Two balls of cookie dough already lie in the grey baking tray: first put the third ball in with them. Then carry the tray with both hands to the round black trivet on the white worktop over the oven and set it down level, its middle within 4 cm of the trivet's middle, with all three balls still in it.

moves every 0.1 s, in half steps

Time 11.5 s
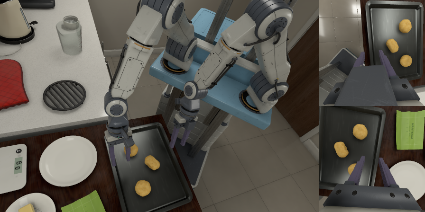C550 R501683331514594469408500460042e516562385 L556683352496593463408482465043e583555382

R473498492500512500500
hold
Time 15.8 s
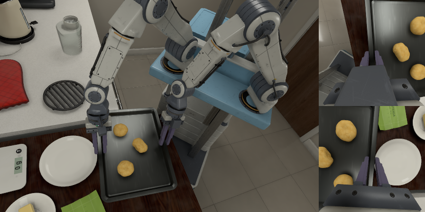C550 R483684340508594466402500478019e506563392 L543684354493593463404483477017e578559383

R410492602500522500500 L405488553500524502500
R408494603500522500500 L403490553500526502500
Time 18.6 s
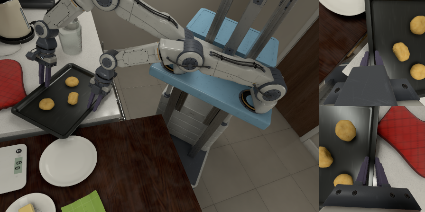C550 R409691419486594469409500542019e475585436 L464691393472593475410484540017e551608402

hold
hold
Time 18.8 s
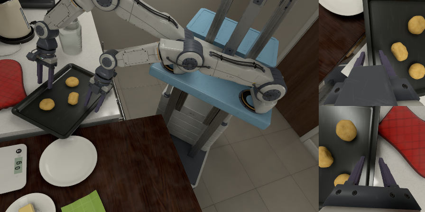C550 R409691419486594469409501542043e475585436 L464691394471593475410483541042e551608402

R500498500500500502500
R500492502 L500490500
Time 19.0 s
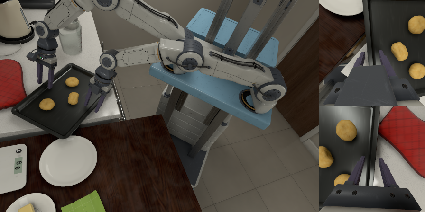C550 R409691419486594469409500542043e475584436 L464691394471593475410483541042e551608402

R500478502 L500478502
R501462504 L502460502
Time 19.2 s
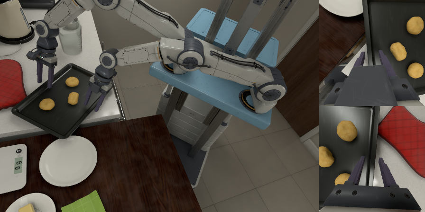C550 R409690419486594469409500542043e475584436 L464689394471593475410483541042e551607402

R503446506 L505448505
R505432509 L509432507
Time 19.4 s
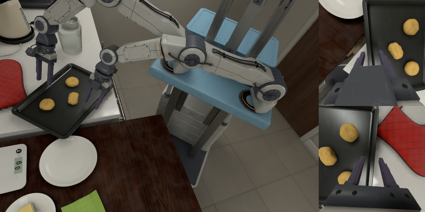C550 R410685419485594469409500542043e476581436 L464685395471593475410483541042e552604402

R508420513 L514420510
R509414517 L518414513
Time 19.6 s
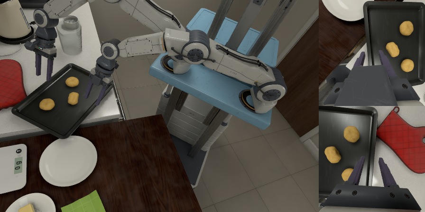C550 R410678420485594469409500542043e479577437 L465678395471593475410483541042e553599402

R509414519 L518414513
R509424517 L516426514
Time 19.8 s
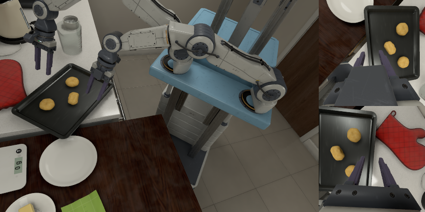C550 R411671422485594469409500542043e481573437 L467671397471592475410483541042e555593403

R508442513 L514442510
R505462509 L509464507
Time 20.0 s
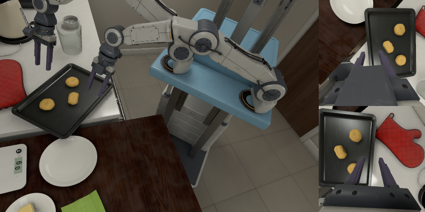C550 R411666423485594469409500542043e484570438 L468666398471592475410483541042e556590403

L505480503
hold
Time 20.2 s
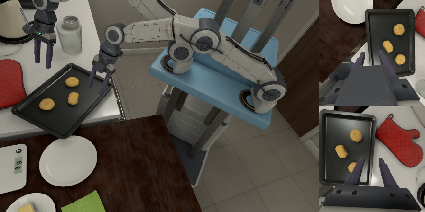C550 R412665423486594469409500542043e484569438 L468665398471593475410483541042e557588403

L500496500
hold
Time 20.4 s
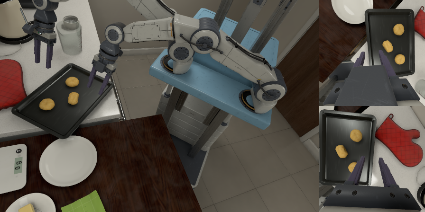C550 R412665423486594469409500542043e485569438 L468665398471593475410483541042e557588403

hold
hold
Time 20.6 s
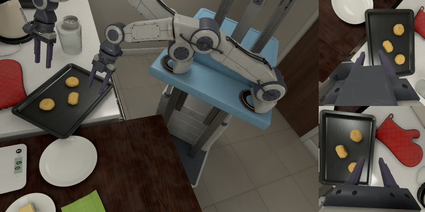C550 R412665423486594469409500542043e485569438 L468665398471593475410483541042e557588403

hold
hold
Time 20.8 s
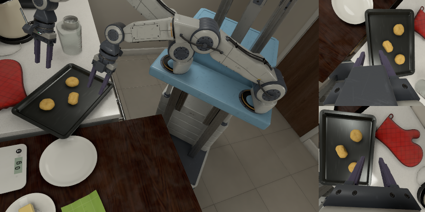C550 R412665423486594469409500542043e485569438 L468665398471593475410483541042e557588403

hold
hold
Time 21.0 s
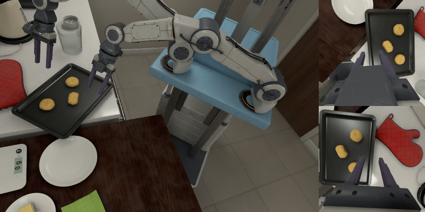C550 R412665423486594469409500542043e485569438 L468665398471593475410483541042e557588403

done
